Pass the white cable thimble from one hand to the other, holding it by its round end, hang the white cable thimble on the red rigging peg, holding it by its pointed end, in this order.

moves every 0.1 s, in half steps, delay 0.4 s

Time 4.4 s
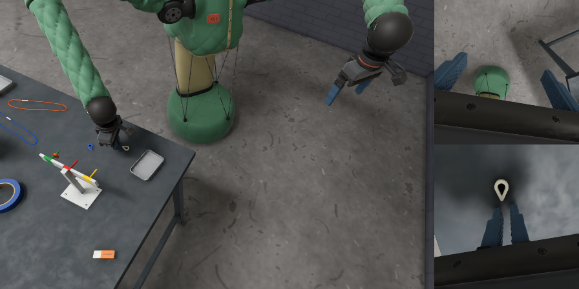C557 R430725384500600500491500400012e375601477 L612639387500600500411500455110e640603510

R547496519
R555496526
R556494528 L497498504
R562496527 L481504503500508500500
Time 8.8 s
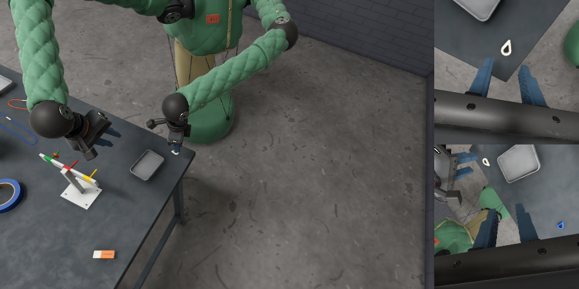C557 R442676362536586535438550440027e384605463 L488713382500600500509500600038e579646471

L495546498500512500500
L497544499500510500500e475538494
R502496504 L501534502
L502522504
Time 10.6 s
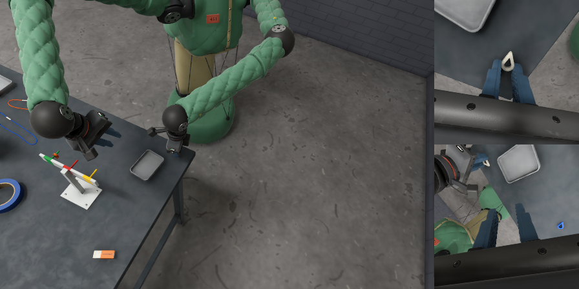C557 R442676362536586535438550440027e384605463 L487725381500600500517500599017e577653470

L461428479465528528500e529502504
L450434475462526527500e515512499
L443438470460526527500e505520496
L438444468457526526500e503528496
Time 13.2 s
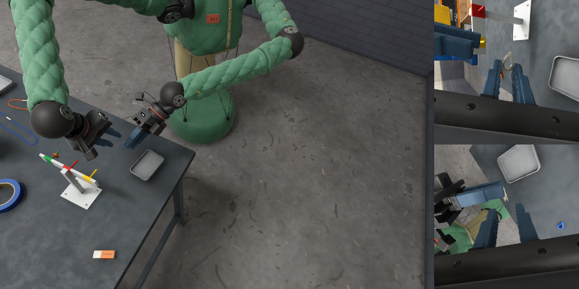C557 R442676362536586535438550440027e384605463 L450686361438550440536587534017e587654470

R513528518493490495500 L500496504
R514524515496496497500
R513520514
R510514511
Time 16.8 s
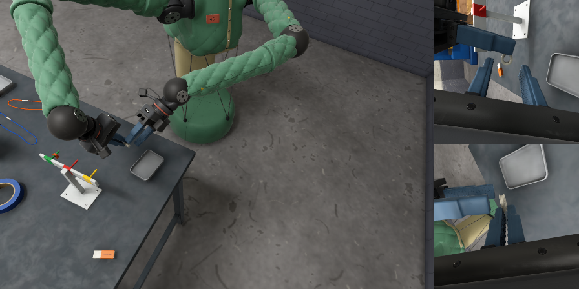C557 R446687367539586532447550431005e378611465 L456682366437550440536587535053e595651472

R421484512468488511500 L539480525
R409502518462486514500e449510554 L516490514
R408516516462482519500e461496552 L508494507
R420522495465482519500e479496530
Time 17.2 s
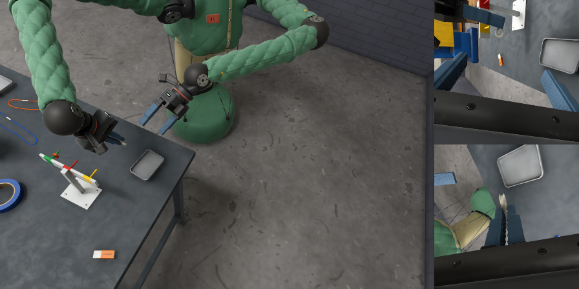C557 R443683366537589528447545428005e377610467 L470675374438549440536587534110e609645476

R426526472468484520500e489506510 L503496501500502500500
R447524464477490516500e499514489 L503498501
R468514467485494510500e507514479 L501498502500500500500
R489504481491496504500
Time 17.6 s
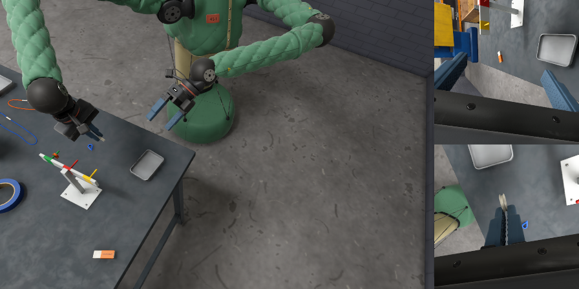C557 R424685368525597507453518414005e365610480 L473673376438550440536587535110e614644478

R497498495
hold
R502494504
L502496504
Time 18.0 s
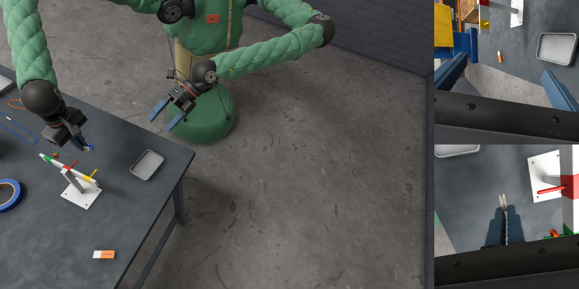C557 R414690360516598494458501409005e363611483 L474674375437550440536587535110e615644478

R502496504
R497496499
R492496484
R488496470503500501500
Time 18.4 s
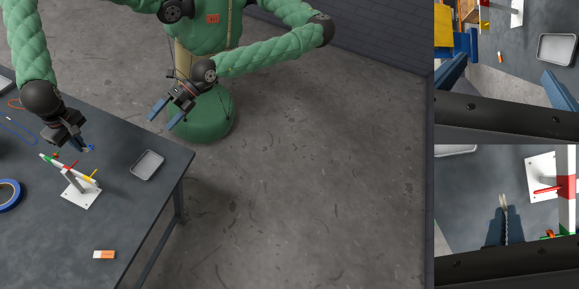C557 R414690360516598492459500409005e363611483 L474673376437550440536587535110e614644478

R489500468
R490498471
R490496480
R492494488
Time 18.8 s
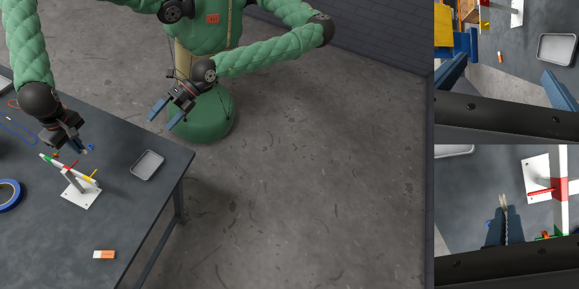C557 R413690357516598493459500409005e364611481 L473673376438550440536587535110e614644478

R495494489
R495496489
R495498489
R496500491
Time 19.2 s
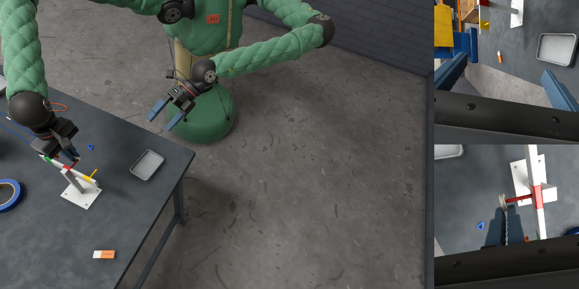C557 R410690351516599494459501409005e367613476 L473673376437550440536587535110e614644478

hold
hold
hold
R500496504498500501510
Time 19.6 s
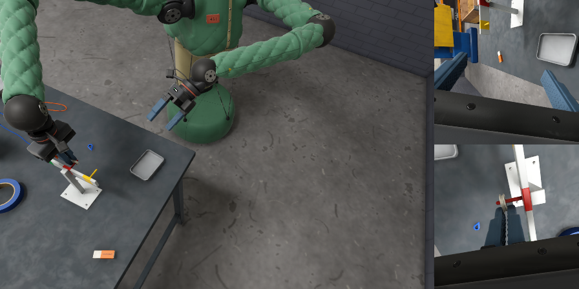C557 R409690348516599494459501409005e368614474 L473673376437550440536587535110e614644478

R500496504498500501507
R500496504500500500500
hold
R502492504
R502480504
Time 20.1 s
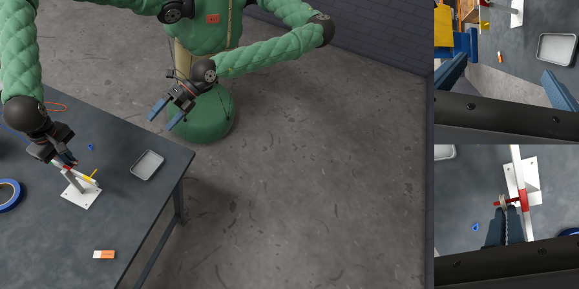C557 R409690347515599493459500409009e368614474 L473673376437550440536587535110e614644478

R503464505
R504450509
R506438517500500500536
R511426528e512474505
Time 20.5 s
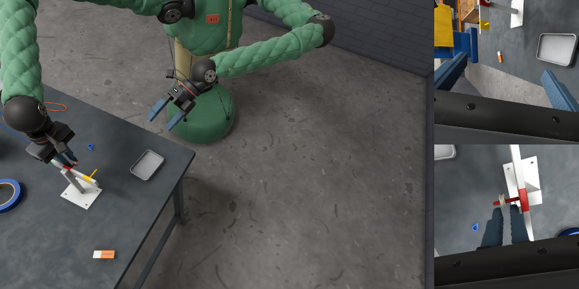C557 R409691348516599493459500409012e368614474 L473673376437550440536587535110e614644478

R517416539500500500540e510468515
R520420546500500500540
R519436544500500500540
R513452531500500500538 L499498503
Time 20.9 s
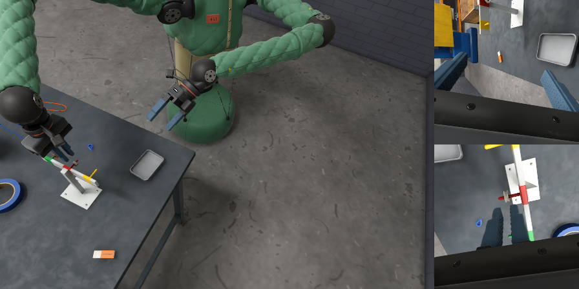C557 R410682349516599493459500409012e368611476 L473673376437550440536587535110e614644478

R510470520
hold
hold
R500496504
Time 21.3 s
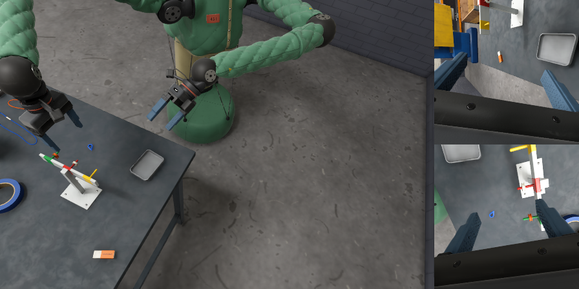C557 R414665358516599493459500409102e367603484 L473673376437550440536587534110e614644478

hold
hold
hold
hold
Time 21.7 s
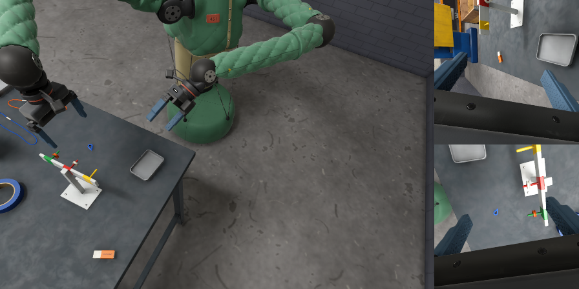C557 R414663359516599493459500409110e367603485 L473673376437550440536587535110e614644478

hold
hold
hold
hold
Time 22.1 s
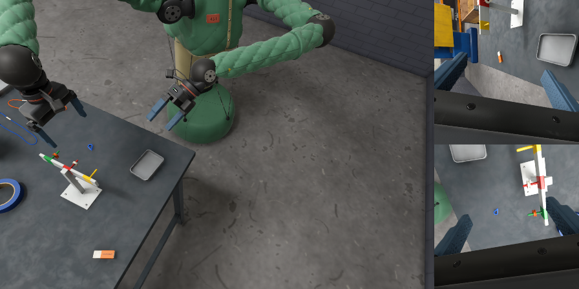C557 R414663359516599493459500409110e367603485 L473673376437550440536587535110e614644478

hold
hold
hold
hold
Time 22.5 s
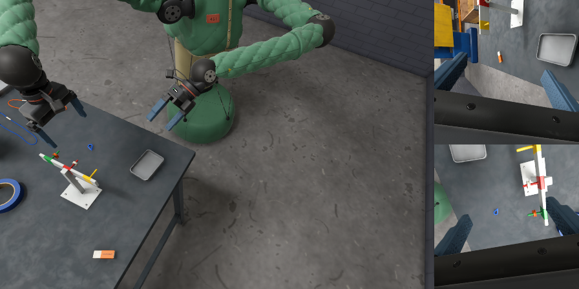C557 R414663359516599493459500409110e367603485 L473673376437550440536587535110e614644478

hold
hold
hold
hold
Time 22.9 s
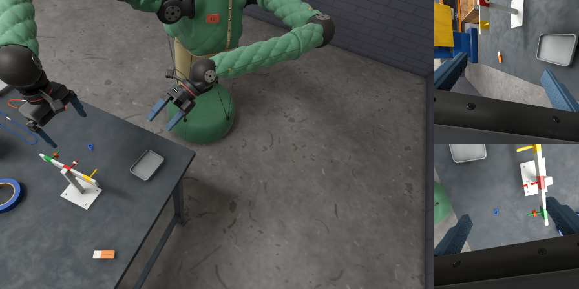C557 R414663359516599493459500409110e367603485 L473673376437550440536587535110e614644478

hold
hold
hold
hold
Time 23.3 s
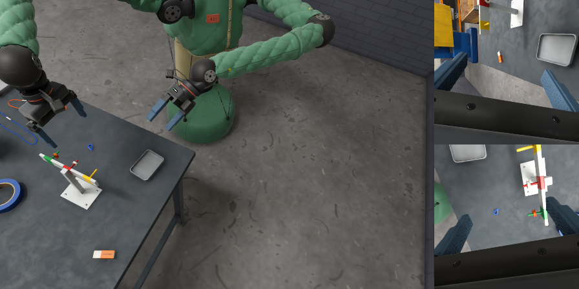C557 R414663359516599493459500409110e367603485 L473673376437550440536587535110e614644478

hold
hold
hold
hold
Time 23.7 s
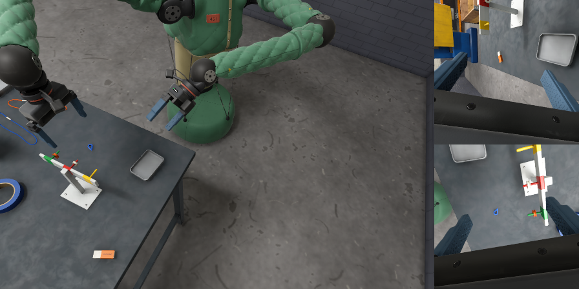C557 R414663359516599493459500409110e367603485 L473673376437550440536587535110e614644478

hold
hold
hold
hold
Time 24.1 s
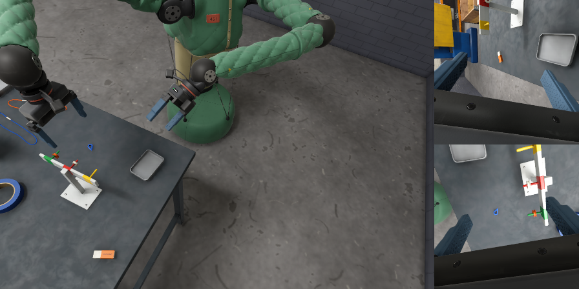C557 R414663359516599493459500409110e367603485 L473673376437550440536587535110e614644478

done
